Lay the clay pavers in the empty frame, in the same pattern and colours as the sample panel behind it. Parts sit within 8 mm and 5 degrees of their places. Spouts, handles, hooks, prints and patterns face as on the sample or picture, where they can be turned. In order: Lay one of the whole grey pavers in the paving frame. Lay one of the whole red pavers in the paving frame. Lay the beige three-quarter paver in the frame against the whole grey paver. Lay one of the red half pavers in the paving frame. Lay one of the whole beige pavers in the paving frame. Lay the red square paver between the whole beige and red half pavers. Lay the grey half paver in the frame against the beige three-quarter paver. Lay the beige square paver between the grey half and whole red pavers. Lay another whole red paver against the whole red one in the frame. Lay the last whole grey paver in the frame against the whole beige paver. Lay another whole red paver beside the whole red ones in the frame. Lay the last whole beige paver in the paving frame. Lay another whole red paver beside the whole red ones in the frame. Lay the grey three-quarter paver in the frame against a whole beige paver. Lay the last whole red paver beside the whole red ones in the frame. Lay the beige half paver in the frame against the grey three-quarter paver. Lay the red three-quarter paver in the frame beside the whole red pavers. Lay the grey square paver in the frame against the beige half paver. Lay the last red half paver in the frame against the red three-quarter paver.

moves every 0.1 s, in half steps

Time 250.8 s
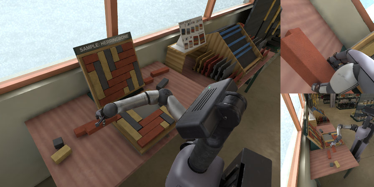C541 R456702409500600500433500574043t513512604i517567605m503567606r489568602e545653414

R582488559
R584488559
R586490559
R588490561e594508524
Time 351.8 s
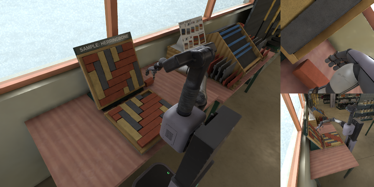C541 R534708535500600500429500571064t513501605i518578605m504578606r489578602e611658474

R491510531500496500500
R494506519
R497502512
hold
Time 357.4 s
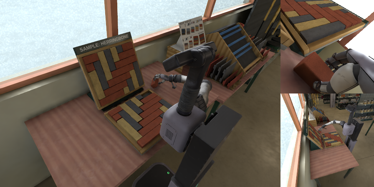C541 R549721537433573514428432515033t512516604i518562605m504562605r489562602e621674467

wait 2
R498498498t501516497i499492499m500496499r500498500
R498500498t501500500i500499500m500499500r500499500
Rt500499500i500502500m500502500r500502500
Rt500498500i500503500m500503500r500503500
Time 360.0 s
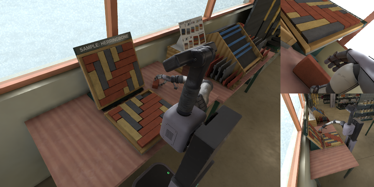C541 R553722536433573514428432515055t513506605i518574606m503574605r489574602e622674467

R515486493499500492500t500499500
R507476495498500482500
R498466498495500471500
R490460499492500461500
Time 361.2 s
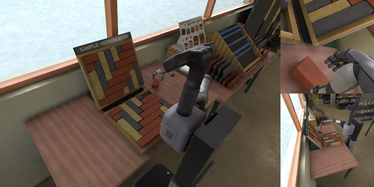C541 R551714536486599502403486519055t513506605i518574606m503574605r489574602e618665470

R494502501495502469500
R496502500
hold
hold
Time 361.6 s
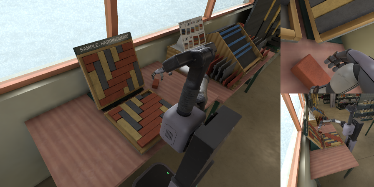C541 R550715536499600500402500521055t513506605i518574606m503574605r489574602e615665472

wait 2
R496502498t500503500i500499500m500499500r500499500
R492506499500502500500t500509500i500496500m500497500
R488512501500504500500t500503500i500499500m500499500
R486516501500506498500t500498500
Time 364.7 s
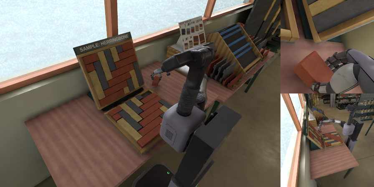C541 R548716537501600500403501524043t514512605i518567605m503567605r490567602e613665473

R500440498
R498446498
R498456498
R498466496
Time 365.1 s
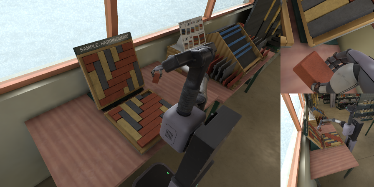C541 R548708537501600500403501524043t514511605i518567605m503567605r490566602e613663473

Rt500531491m501490498
R500486496
hold
hold
hold
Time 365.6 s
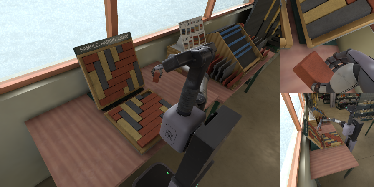C541 R548706537501600499403501524043t513511605i518567605m504567605r490567602e614662473

hold
R493490491502502500500
R487486485502506500500
R478482476502510500500
R475480469500512500500
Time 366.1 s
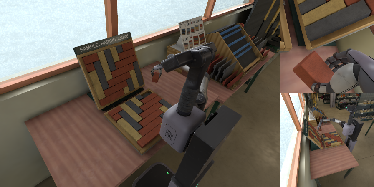C541 R547705535500600500404500526043t513511605i518567605m504567605r490567602e615662473

R470482461500516500500
R464484454500520502500
R459486446500524502500
R456488439500526502500
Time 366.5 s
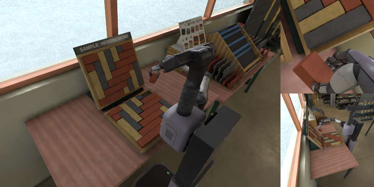C541 R541703528500600500407500537043t513511605i518567605m504567605r490567602e617661471

R455490431500530500500
R455490427500532500500
R458492421500532500500
R460494420500532500500
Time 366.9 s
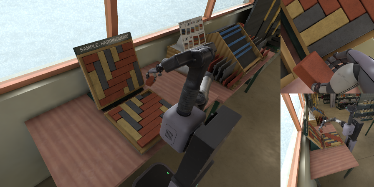C541 R534702517500600500415500552043t513511605i518567605m504567605r490567602e619660470

R464494418500532500500
R468496420500532500500
R471494425500530502500
R477494429500528502500
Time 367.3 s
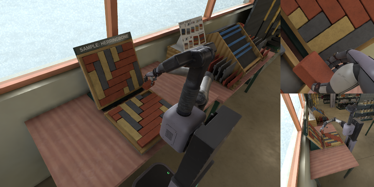C541 R529702505500600500425500566043t513511605i518567605m504567605r490567602e619659470

R482496440500522500500
R487496448500518500500
R490496461500514500500
R493496471
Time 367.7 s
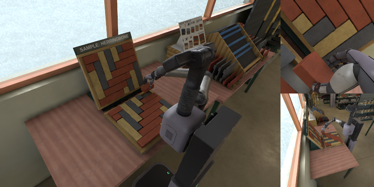C541 R527702498500600500431500572043t513511605i518567605m504567605r490567602e618659471

hold
hold
hold
R500494496
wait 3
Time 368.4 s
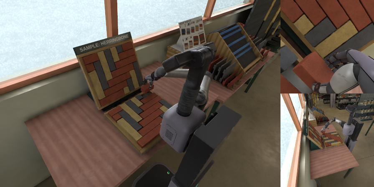C541 R526702496500600500432500574043t513511605i518567605m504567605r490567602e618659471

hold
R496500500493500493500t499531491i500483497m500490498
R494506503485500488500
R489510505480498482500
R489514507476498479500
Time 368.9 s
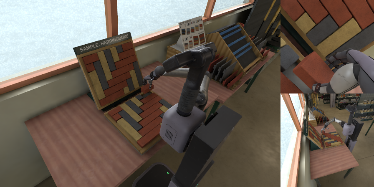C541 R526703497505600494432508573043t511512604i518567605m504567605r490567602e615659472

R487514507472498475500
R489518507471498473500
R489524505476498479500t502531492r500495499
R494530501
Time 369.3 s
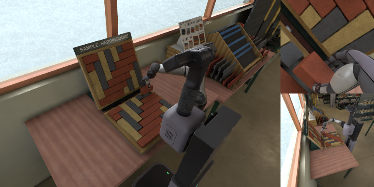C541 R525707498518596479434527570043t511512604i518567605m504567605r490568602e607658476

R498536498
R502538496
R502538496
R502534496t503531492
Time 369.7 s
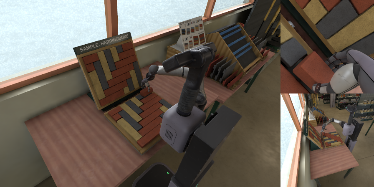C541 R525713498520595476434531569043t511512605i518567605m504567605r490568602e605659476

R502528498
R502522498
R502514498
R502508498
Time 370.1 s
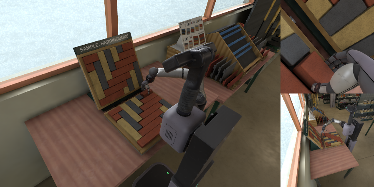C541 R525718498520595477434531569043t513512605i518567605m504567605r490567602e606661476

R500504498
hold
hold
hold
R498500498t501516497i500491499m500495499r500498500
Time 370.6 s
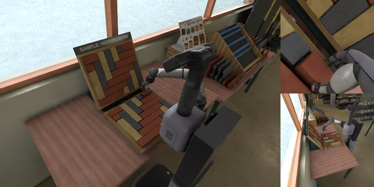C541 R525719498520595477434530569043t513511605i518567605m504567605r490567602e606661476

Rt500501500i500500501m500499500r500499500
Rt500499500i500502500m500502500r500502500
Rt500498500i500503500m500503500r500503500
Rt500498500i500505500m500505500r500505500
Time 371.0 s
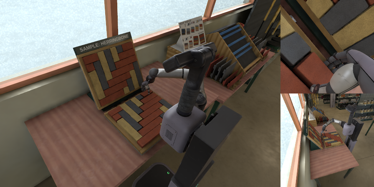C541 R525718498519595477434530569046t513509605i518567606m504568605r490568602e606661476

R500500498t500492500i500509500m500509500r500508500
Rt500490499i500516499m500515499r500510500
Rt500493500i499517499m500515500r500507500
Ri499516498m500513499
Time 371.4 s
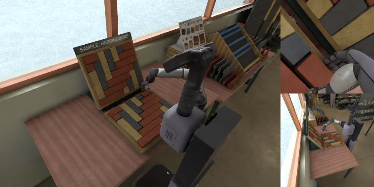C541 R525718497519595477434530569065t513500604i518577606m504579605r490578602e606661476

R500506500498500498500m500509499
R500502500i500504499
R500494500t500501500i500494501m499508500
R500482500i500491502
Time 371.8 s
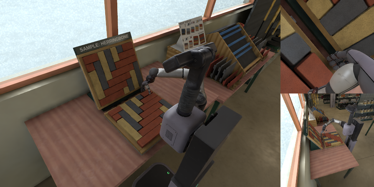C541 R525718497520595477434530569072t513500605i517586604m504582604r490579602e606660476

R498468500i500493501m499506501e502498500
R500448496m500496501
R505430490m500492501
R518418478m500491500
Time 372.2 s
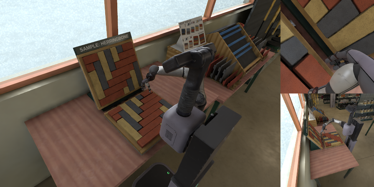C541 R526711497520595476434531569068t513500605i517579606m503584605r490579602e606659476

R534412461
R548414445
R557420433
R554436439
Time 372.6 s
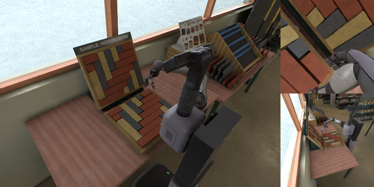C541 R532698491520595477434530569066t513500605i517579605m503579605r490579602e613656473

R541456454
R523474472
hold
hold
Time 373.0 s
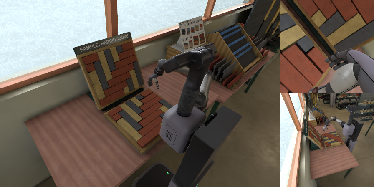C541 R537693485520595477434531569065t513500605i517579605m503578605r490579602e618655471

R500498496
hold
hold
hold
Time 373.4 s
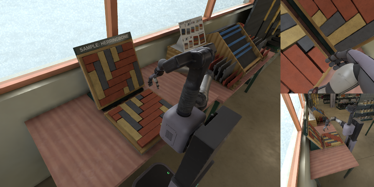C541 R537693485520595476434531569065t513500605i517579605m503578605r490579602e618655471

hold
hold
hold
hold
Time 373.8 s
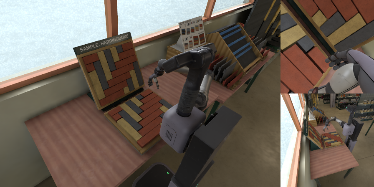C541 R537693485520595476434531569065t513500605i517579605m503578605r490579602e618655471

done
